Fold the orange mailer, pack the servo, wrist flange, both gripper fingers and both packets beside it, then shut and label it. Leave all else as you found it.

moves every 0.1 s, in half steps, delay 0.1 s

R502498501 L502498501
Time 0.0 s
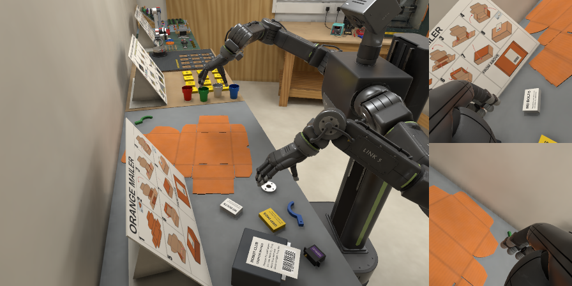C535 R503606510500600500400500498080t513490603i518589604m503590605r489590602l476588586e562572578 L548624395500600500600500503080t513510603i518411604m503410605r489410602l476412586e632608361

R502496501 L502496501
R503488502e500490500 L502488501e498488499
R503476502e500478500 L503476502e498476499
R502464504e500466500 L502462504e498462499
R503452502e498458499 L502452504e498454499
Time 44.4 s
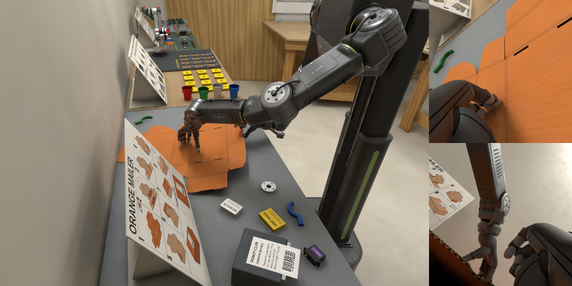C535 R526648490418552476450415485028t511512590i513568591m505537563r492534555l482532550e608619566 L482658481505599488553488416080t512511603i518411604m504409605r489410602l476412586e551588433

R484494500t501499500 L511530493502504497500m502511503
R481494500499500502500t501500500 L510528495500502496500
R481492500t501500500 L510528495498502496500m502512503
R478490501 L510528495498502496500t501499500m502512503
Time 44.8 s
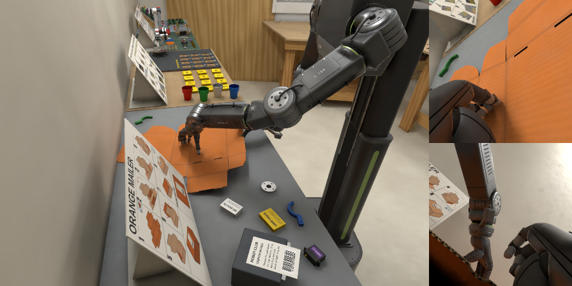C535 R524647490417550475452413486029t512511591i513568591m505537563r492534555l482532550e606619566 L482659481501600495552495415080t512512603i518411604m503408605r489410602l476412586e553590431

R477490500502500497500 L511528493499502497500
R472490499503500490500 L512530491501502498500t502497501m503511503
R462490500508500479500t499502500 Lt503496502
R453490504510500469500 Lt503495502
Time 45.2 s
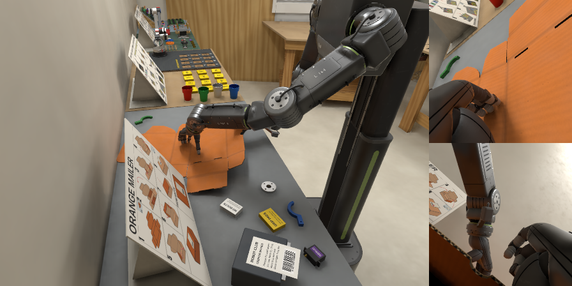C535 R520645490418552475450415485030t514509591i513568591m505537563r492534555l482532550e605619565 L482659481500600496552496415080t511514602i518411604m503411606r489410602l476412586e554591431

R449492511511500462500t498503499 L512530488502502497500t504494502m503510501
R446492516512500461500t497504499 Lt504494502
R445496521512500461500t495504499 Lt505493503m503510501
R443500524512498461500t494505499 Lt506494503m502508501
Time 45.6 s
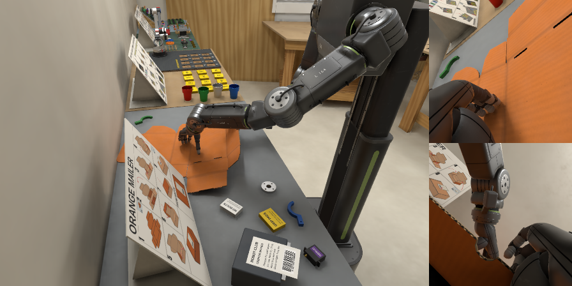C535 R514645492431570480433428481031t518508591i513568591m505537563r492534555l482532550e606620563 L482659481501600496552496415080t510513602i518411604m504413606r489410602l476412586e554590431

R443508528512498461500 Lt507494502m501507501
R441514532514498462500t489508497 Lt508495502m501507501
R438520533514500462500t484510497 Lm501507501
R439522531515500464500t482513495r500499500 Lt507499501
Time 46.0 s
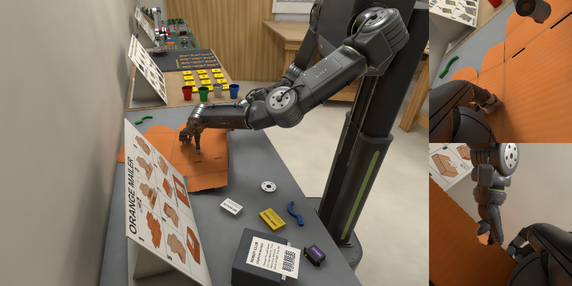C535 R508646496451586484418449476036t524504592i513568591m505537563r492535556l482532550e595617567 L483659481501600496552496414080t511507604i518411604m505412606r489410602l476412586e554591432

R442522526510500476500t481516494r500499500 Lt507503499m500504500
R444522520507500488500t480519492 Lt505507498m499502500
R447524514t480521491m500498496 Lt504511497m499501500
R450522509t480524488m501498494 Lt503515496m499502500
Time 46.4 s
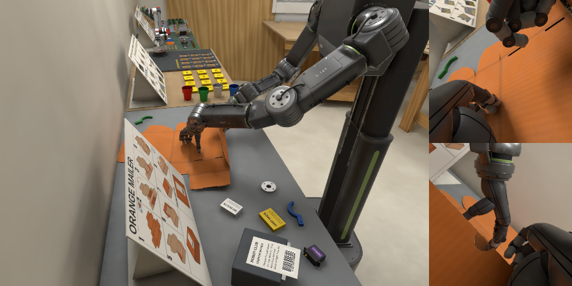C535 R503651500469594489409467474042t524499594i513568591m505539568r492534556l482532550e585614569 L483659482501600495551495414073t515498606i518411604m506414606r489410602l476412586e553590432

R477524500502498504500 Lt497505498m498503502
Rt497502496m500500499 Lt495501500m496503503
Rt500496500 Lm495504504
Rt501494501 Lm497504504
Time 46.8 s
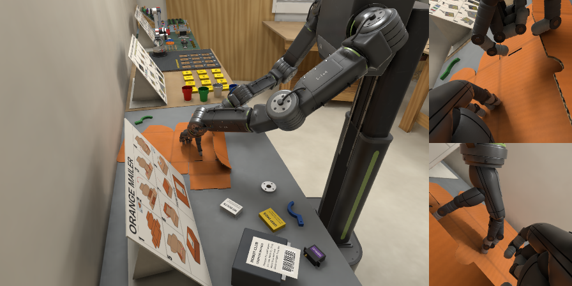C535 R497653501467594490410466473015t506524584i513568591m505537562r492534556l482532550e582613567 L483660481499600499551500414080t515511603i518410604m507411603r489410602l476412586e555592430

Rt499493502 Lm496503504
R499506502t503491503
R518488501t504490503
R538470502t504489502 Lm495503503
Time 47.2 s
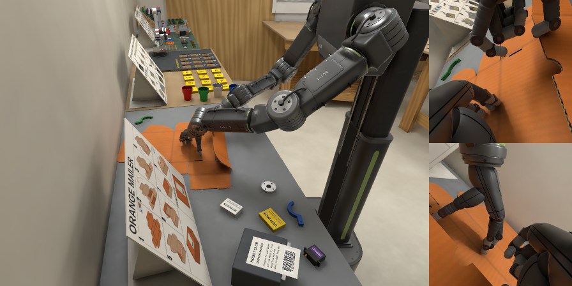C535 R496652501467594490410465473018t506522586i513568591m505537562r492534556l482532550e582613567 L483660481499600500551501414080t513510603i518411604m507411605r489410602l476412586e555592429

R554456500t505490501
R561452500t504491500 Lm494502503
R560444501t504494499e527502528 L500524496
R556440501t503496499e519498526 Lm493501503
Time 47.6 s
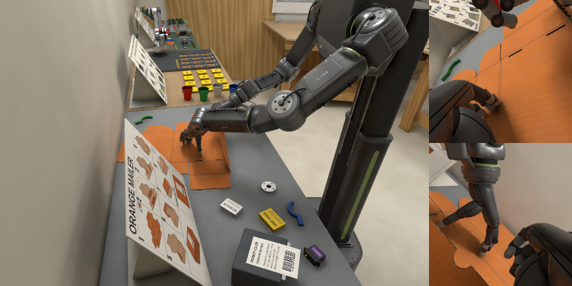C535 R505645501467594490410465473029t511511590i513568591m505537562r492534556l482532550e587614571 L483660481499600500551501414080t513510603i518411604m506412605r489410602l476412586e555592429

R537456501t501499499
Rt500501499 Lm493501503
R502496501t499502499 Lm492501502
hold
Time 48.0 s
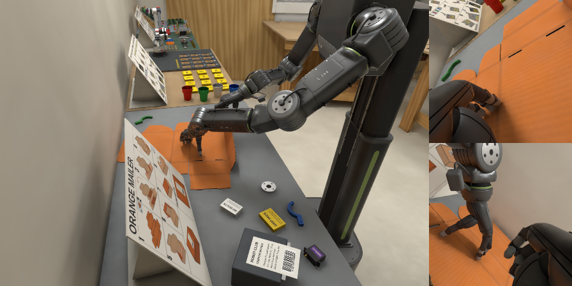C535 R513637501467594490410465473030t514509591i513568591m505537562r492534556l482532550e589614574 L483660481499600500551501414080t513510603i518411604m505412606r489410602l476412586e555592429

Rt500501500 Lm491500502
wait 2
R494504499 Lm491499501
R491506499
hold
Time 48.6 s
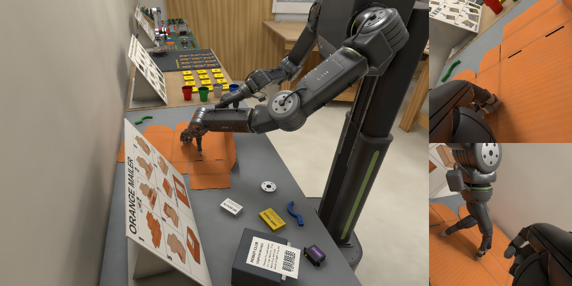C535 R513636501467594490410465473028t513511591i513568591m505537562r492534556l482532550e589614575 L484660481499600501550501414080t513510603i518411604m504411606r489410602l476412586e556592429

hold
R494502499
Lm492499501
hold
R500506504499502497500t500501500i500499500
R508514514500506496500t500505499i500496499m500500499r500500499l500501499
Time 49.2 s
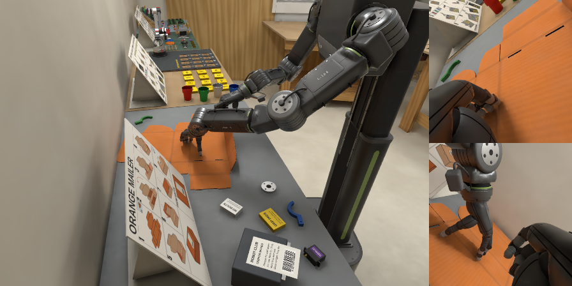C535 R512637501467594490410465473028t513511591i513568591m505537562r492534556l482532550e589614574 L483660481499600501550501414080t513510603i518411604m503410605r489410602l476412586e556592429

R516522524501510494500t500504500i500496500m500500501r500500499l500501500 Lm492500501
R520528529502514492500m500499500
R520528529502514492500t500499501m500500501r500500501
R518528525501512494500t500502500i500497500
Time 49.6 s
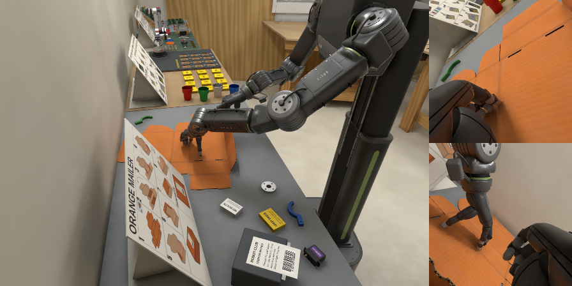C535 R515640505469595492408468478022t513515590i513564591m505536563r492534555l482533550e592614575 L483660481499600501550501414080t513510603i518411604m503410605r489410602l476412586e556592429

R511532521501510494500t501503500i501495500 L498516496
R502538515500508496500t501504500 L498498496m493500501
R495542509t501507500i500495500 L498480496
R492544502501502498500t500503500i500495501 L498462496m495502501
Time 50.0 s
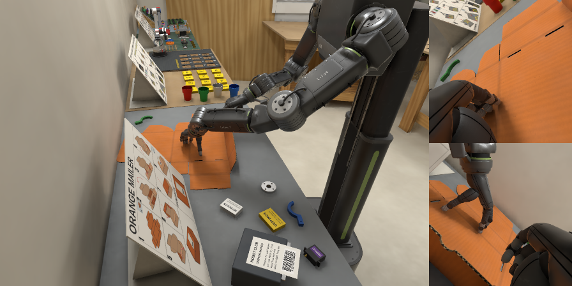C535 R518645509472596495406472483018t514518591i514559591m505537563r492534556l482533550e597615576 L483660481499600500551500414080t513510603i518411604m500409605r489410602l476412586e555592429

R496536500t500502500 L503456499m500502500
R503520499t500501500i500497500 L507468500m503501500
Rt500502500 Lm504501499
Rt500502500
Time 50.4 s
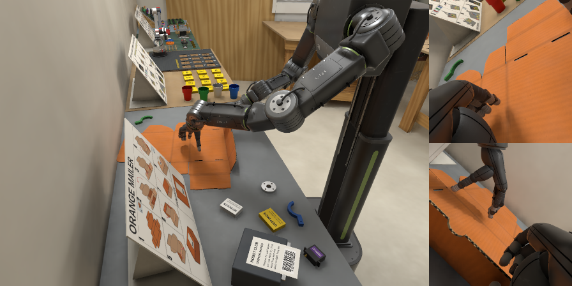C535 R517652509473596496405473484011t514522591i514555592m505537563r492534556l482533550e598616575 L483654480501600497551497414080t513510603i518411604m499410606r488411602l476412586e555590425

Rt501502499i501496499m500500499r500500499 Lm503500500
Rt500501500i500498500 Lm502500500
Rt500504500i500495500
Rt500504500i500495500
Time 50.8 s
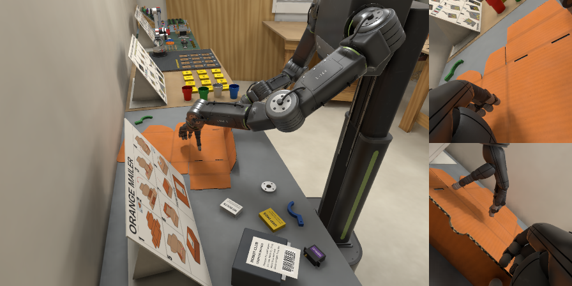C535 R517652509473596496405473484007t514524590i515552591m505537562r492534555l482533550e598616575 L483654480502600497551496414080t513510603i518411604m503410605r489410602l476412586e555590425

Rm500500501 L503498499
Rt500503500i500495500
Rt500498500i500495500
Rt500497500i501495500
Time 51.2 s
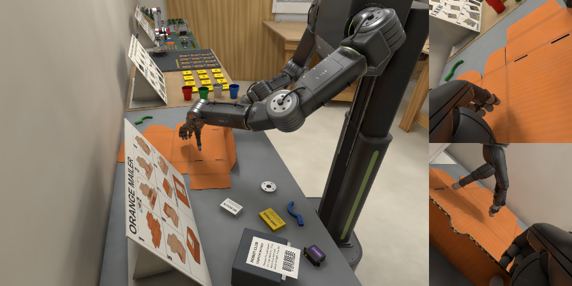C535 R517652509473596496405472484001t514528591i515547592m505536562r492534555l482533550e598616575 L483654480502600497551497414080t513510603i518411604m503410605r489410602l476412586e555590425

Rt501503498i501498498m500500499
Rt501509497i501495496m500500497r500500498l501500498
Rt500501500i500499500m500501500r500500501l501500500
Rt500501500i500498500m500500501r500500501
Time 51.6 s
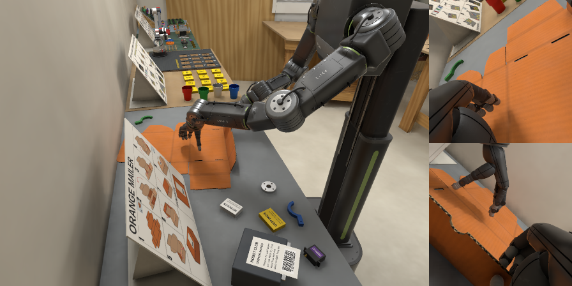C535 R517652509473596496405472484000t515529590i516542590m505536561r492534555l482533550e598616575 L483654480502600497551497414080t513510603i518411604m503410605r489410602l476412586e555590425

Rt501505498i501495498m500500499r500500499l500500499
Rt501510495i502492495m500500497l500500498
R506500501t501509495r500500497 L512498503500506500500
R517498503500502500500t501511495i502491494m500500497l500500498 L530498509502520501500
R529498506r500500498e515500509 L548498513503534502500
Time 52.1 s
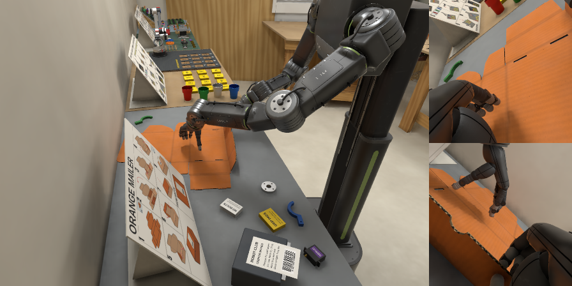C535 R517652509473596496405472484000t515529590i516541591m505537559r492534553l482533548e598616575 L484654480502600497549497413080t513510603i518411604m503410605r489410602l476412586e555590425

R535498505500504500500m500500497r500500498l500500498e519500511 L558498516505542503500
R536500506r500500498 L561498516506544501500
R535500505500504500500 L560500518506544501500
R534500506m500500498r500500498l500501498 L550500514504536500500
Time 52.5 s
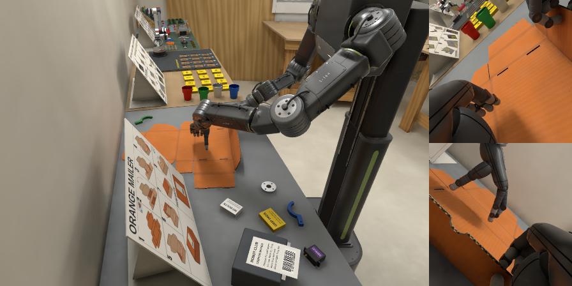C535 R523652510473596496405472486000t515529590i516541591m505537556r492533550l482533546e601616577 L494654483499600500526500404080t513510603i518411604m503410605r489410602l476412586e558591422

R535500507500504500500 L531500510503522499500
R535500507
R535500505500504500500m500500498r500501499l500501499
R530500504 L503508499
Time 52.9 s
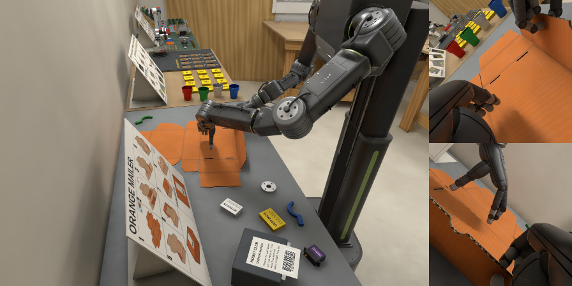C535 R529652511473596497405472488000t515529590i516541591m505537555r492533549l482534544e606616578 L499654485499600501513501401080t513510603i518411604m503410605r489410602l476412586e559592421

L501528498
L503542499497500501500
Rr499501499l500500499 L502538501496500500500
L501528503493500500500
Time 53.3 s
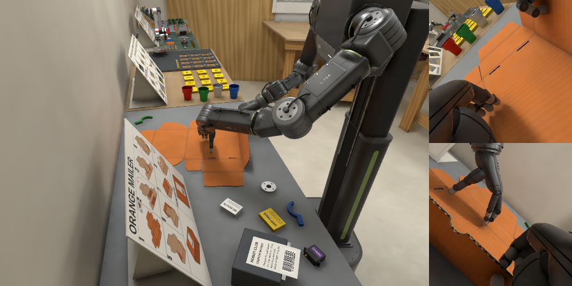C535 R532652512473596497405472489000t515529590i516541591m506537553r492534548l482535543e609616578 L499659485500600501513501401080t513510603i518411604m503410605r489410602l476412586e559594423

L500520500491500499500
Rt500506497i501495496 L503522499491500499500
Rt500501500i500499500 L503522499m499500502
Rt500499500i500501500l500500501
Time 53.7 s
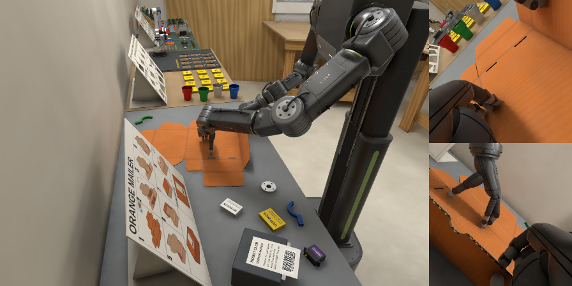C535 R532652512472596497405472489000t515530591i517542591m505537553r491535547l481535543e609616578 L498660485499600499513499401080t513510603i518411604m504410603r489410602l476412586e559594425

Rt500498500i499501500r501500500 Lm499500503
Rt500497499i499502500
Rt500497499i499502500 Lm499500504
Rt500494500i499510500m500499502r500500501l500500501 Lm498500504
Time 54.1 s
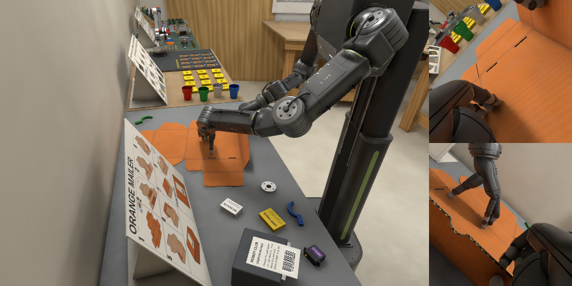C535 R532652512472596497405472489001t515527590i516544592m505537553r492535547l481535543e609616578 L498660485499600500513500401080t513510603i518411604m504410603r489410602l476412586e559594425

Rt500497500i499509500m500500504r500499505l501498503
Rt500501500m500500505l500499503
Rt500503500m500500505l501498504
Rm500500505r499500502l501499503
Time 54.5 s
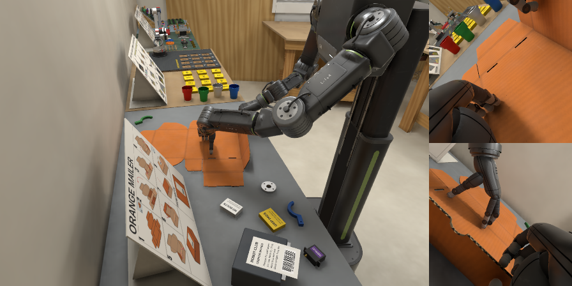C535 R532652512472596497405472489007t515525590i515553592m505537558r492534552l482534546e609616578 L499660485498600500513501401080t513510603i518411604m504410605r489410602l476412586e559594425

Rr499500503l501499503
Rr500500502
Rm500500501r500500502l500500501
Lm498499503
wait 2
Lm497499502
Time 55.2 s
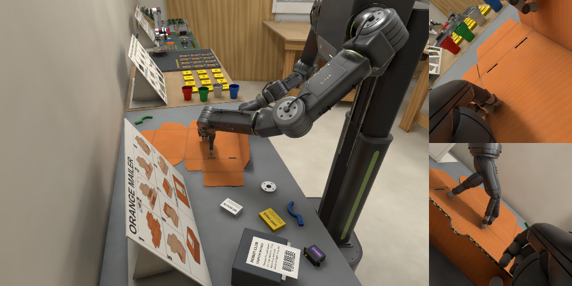C535 R532652512472596497405472489006t514526590i515553592m506537562r492534555l482533550e609616578 L499660485498600501513501401080t513510603i518411604m504410606r489410602l476412586e559594425

R501500503
Lm497499501
hold
hold
R496502502
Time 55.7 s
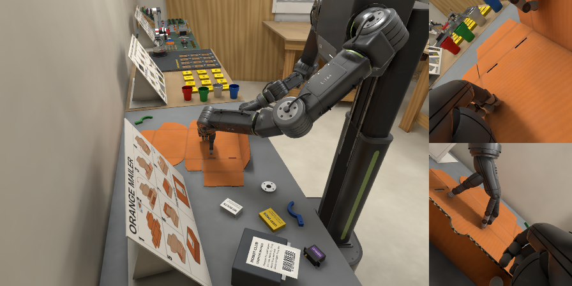C535 R533652512472596497405472489006t514526590i515553592m506537562r492534555l482533550e610616578 L499660485498600501513501401080t513510603i518411604m504410605r489410602l476412586e559594425

hold
Rt500497500i500503500
R494498491499492502500
R486494480498484503500 Lm497499501
R473488479500478504500t499496500i499504500
R461484488500478504500t500498500i500502500
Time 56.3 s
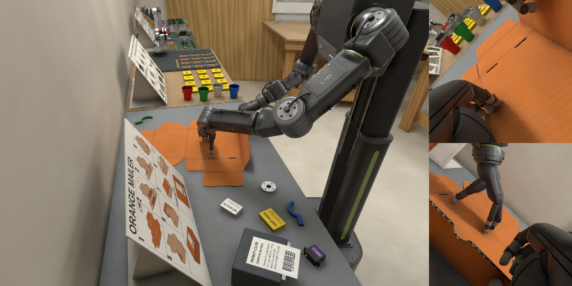C535 R531651509471596495406471483010t514523590i515556592m506537562r492534555l482533550e608616579 L499660485498600500513501401080t513510603i518411604m503410605r489410602l476412586e559594425

R448482494499480506500t499494501i499505500
R442486495497482505500t500497500i500502500
R439496496497488505500t499493500i499505500
R438504498t500497499i500502500e455492496
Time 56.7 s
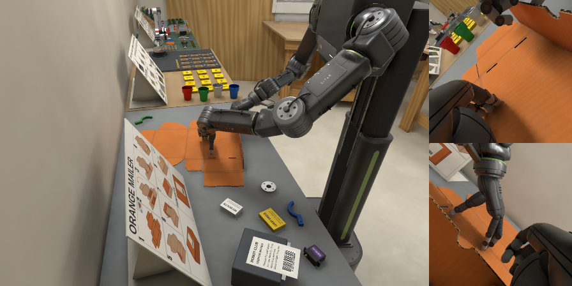C535 R523648508469595491410468472019t514517591i514560592m506537562r492534555l482533550e601614581 L499660485498600500513501401080t513510603i518411604m503410605r489410602l476412586e559594425

R440512499498498503500t498493499i499506500e460496489
R444518499t498497499i499503500
R453522500t497495498i499504499
R462524500t498497498 Lm498499502
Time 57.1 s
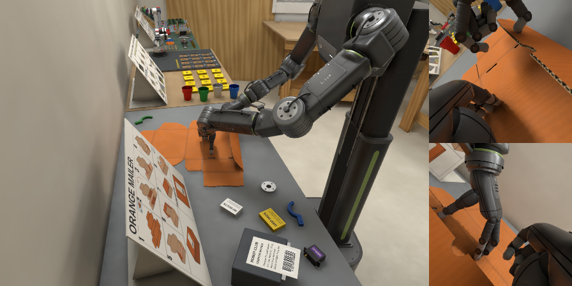C535 R513650507467594490411466471029t514510591i513566592m506537562r492534555l482533550e593613579 L499660485498600500513501401080t513510603i518411604m503410605r489410602l476412586e559594425

R471522501i500502500
R478524501t499500498
R482522503t499502498 Lm500501503
Rt499503498
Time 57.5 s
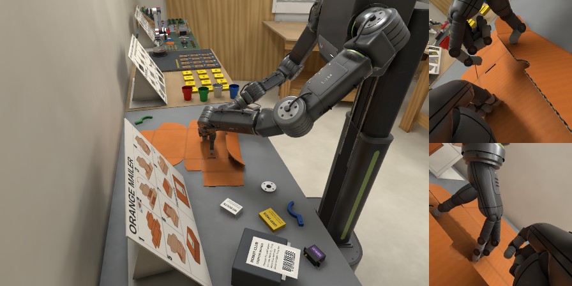C535 R510652506468594489410466471032t513507591i513568592m506537562r492534555l482533550e591613577 L499660485498600500514500401080t513510603i518411604m500409605r489410602l476412586e559594425

R485518502t499503498
Rt499503498
Lm502501502
R488512500t500503498
R504496500t500504498 Lm503502502
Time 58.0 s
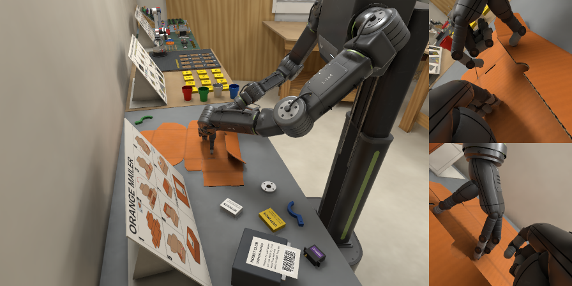C535 R510653507468594490410467471031t512509591i513568592m506537562r492534555l482533550e590613577 L499660485498600500514500401080t513510603i518411604m500409606r489410602l476412586e559594425

R527476502
R547462503500500500500 Lm504502501
R562456502502500497500
R566448503505500489500e516492524 Lm502502502
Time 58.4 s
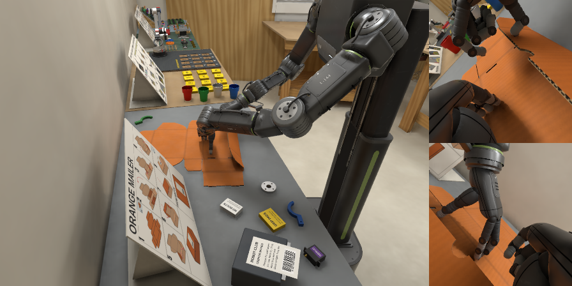C535 R513649507468594490410466471026t513513590i513568592m506537562r492534555l482533550e593613579 L498660485498600500514501401080t513510603i518411604m503409605r489410602l476412586e559594425

R558440505506498483500t500499499e495488523
R518454516506486483500t500498500 Lm502503503
R475476529506472487500
R442490542505462491500t501498501
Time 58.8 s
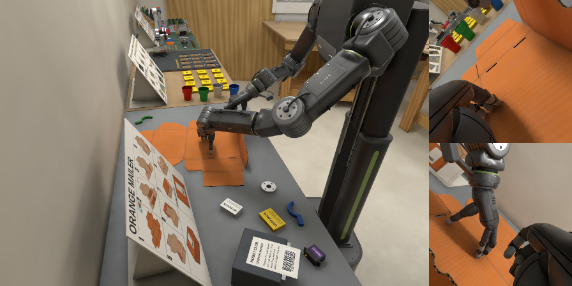C535 R523640508475597492409474468026t513513590i513568592m506537562r492534555l482533550e594611583 L498660485498600500514501401080t513510603i518411604m503409604r489410602l476412586e559594425

R431494547504460493500 Lm502504503
R428494550503460495500
R429496548503458495500t500499500
R426496549503458495500
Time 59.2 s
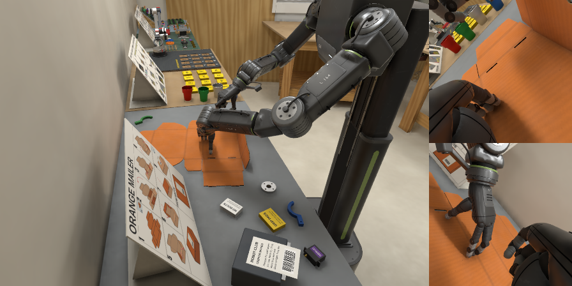C535 R512639515482598490418480447028t513512591i513568592m506537562r492534555l482533550e582601593 L498660485498600500514501401080t513510603i518411604m504410605r489410602l476412586e559594425

R426496549503458495500
R426494549503460495500
R426494549502460497500
R426494549504460498500 Lm501504503
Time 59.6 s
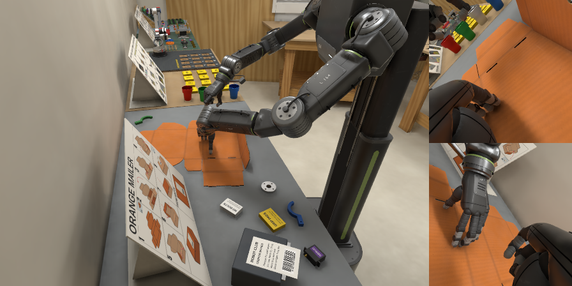C535 R499638523488599489434483427029t513511591i513568592m506537562r492534555l482533550e570588598 L498660485498600500514501401080t513510603i518411604m504410605r489410602l476412586e559594425

R424496548504460498500
R427508542505460496500
R431524540502462497500
R450550528501472498500
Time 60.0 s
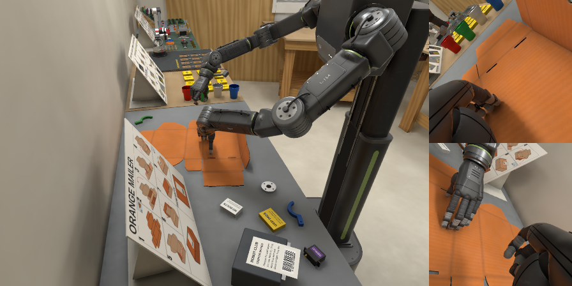C535 R486638532493599489454487412029t513511591i513568592m506537562r492534555l482533550e560582594 L498660485498600500514501401080t513510603i518411604m503410605r489410602l476412586e559594425

R472576516500484500500
R489592507
R498596503503498499500
R502572501
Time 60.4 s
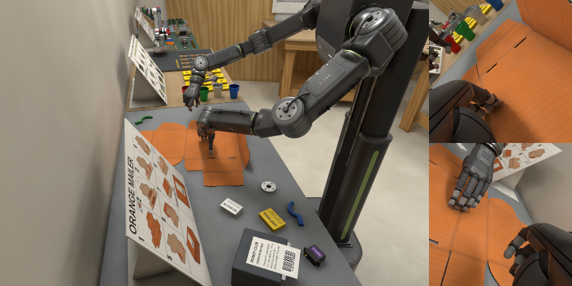C535 R479649535496599487466487407029t513511591i513568592m506537562r492534555l482533550e554586580 L498660485498600500514501401080t513510603i518411604m503410605r489410602l476412586e559594425

hold
hold
hold
hold
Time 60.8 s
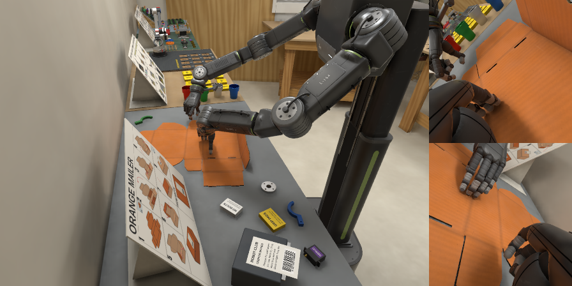C535 R479658535496599488466488407029t513511591i513568592m506537562r492534555l482533550e553588573 L498660485498600501514501401080t513510603i518411604m503410605r489410602l476412586e559594425

hold
hold
R502500501
hold
hold
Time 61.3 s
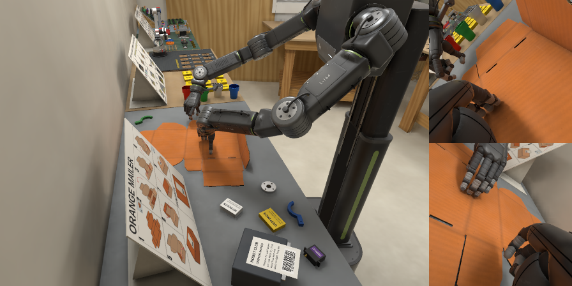C535 R480658535496599489466488407029t513511591i513568592m506537562r492534555l482533550e553588574 L498660485498600501514501401080t513510603i518411604m503410605r489410602l476412586e559594425

hold
R496516500500498500500
R492528498
R493532496
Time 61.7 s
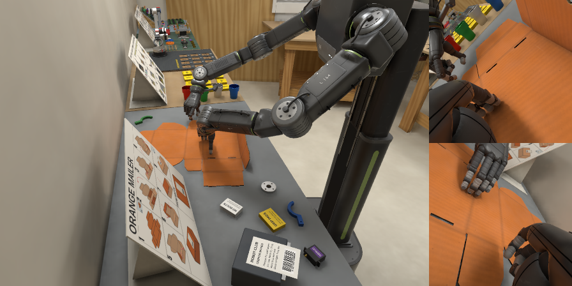C535 R479660536496599489466488407029t513511591i513568592m506537562r492534555l482533550e553588573 L498660485498600500514501401080t513510603i518411604m503410605r489410602l476412586e559594425

R497526493 Lm502504503
R502516489
R502508485 Lm501505503
R501502487
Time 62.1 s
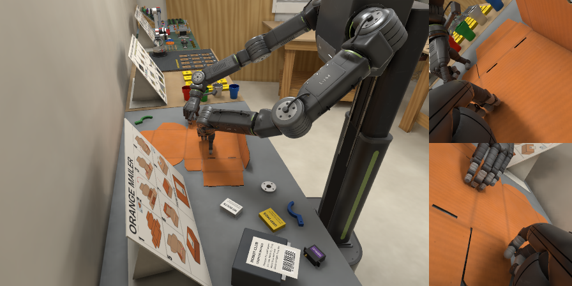C535 R479664534496599489467488407029t513511590i513568592m506537562r492534555l482533550e550588564 L498660485498600501514501401080t513510603i518411604m504410605r489410602l476412586e559594425

R502502489
R501500491t500501500
R501498494
R501494494
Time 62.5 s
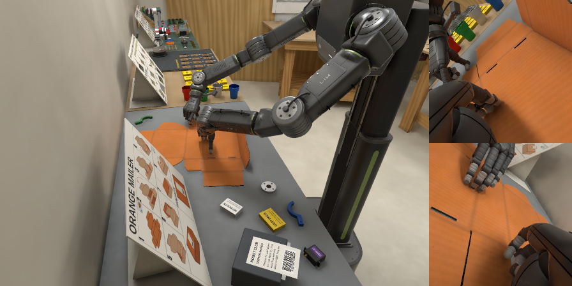C535 R479663533496599489466488406030t512509591i513568592m506537562r492534555l482533550e550588564 L498660485498600500514501401080t513510603i518411604m503411605r489410602l476412586e559594425

R500488496t501503499
R500484493t502503499
R500478493
R500470488t502504498 Lm502503503
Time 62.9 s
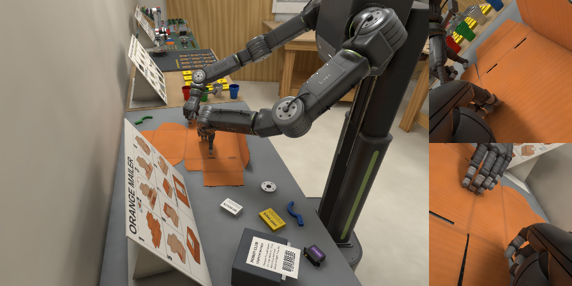C535 R479661533496599489467488406030t512509591i513568592m506537562r492534555l482533550e551589567 L498660485498600500514501401080t513510603i518411604m503411605r489410602l476412586e559594425

R501464482
R502456473e504490533
R503454464e501486529
R502456454t502504498
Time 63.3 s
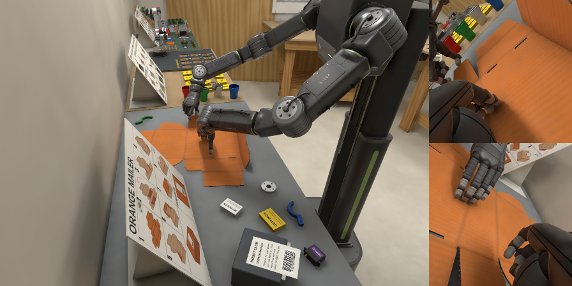C535 R479654531496599489467489406029t513510591i513568592m506537562r492534555l482533550e552588573 L498660485498600500514501401080t513510603i518411604m503411606r489410602l476412586e559594425

R503464448 Lm502502502
R503472441
R502484438 Lm502502502
R503494437t500499500
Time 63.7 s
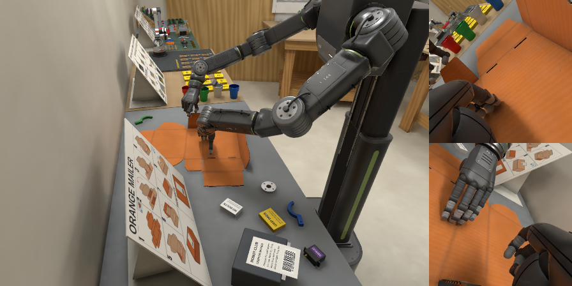C535 R479647522496599489467489406025t514514589i513568592m506537562r492534555l482533550e552585575 L498660485498600500514501401080t513510603i518411604m503410605r489410602l476412586e559594425

R502502438
R503512441t499497501
R504520444
R503530448t499497500
